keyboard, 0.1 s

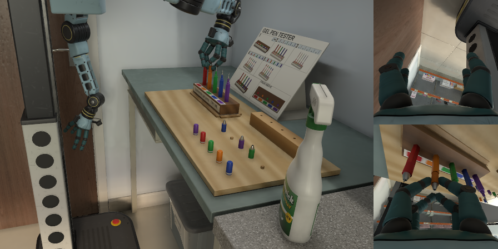R 92 261 1157, -29 91 -30, 72 0 -69, 9, tips 18 -14 130, 19 11 130, -19 5 130, -19 -6 130. L -499 680 1344, -51 86 -9, 55 25 -79, 112, tips 19 66 131, 19 -66 131, -19 -66 131, -19 66 131. Base. Camera 1323, 2 40 92, 100 -5 0

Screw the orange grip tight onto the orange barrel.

R> w3 e11 x9
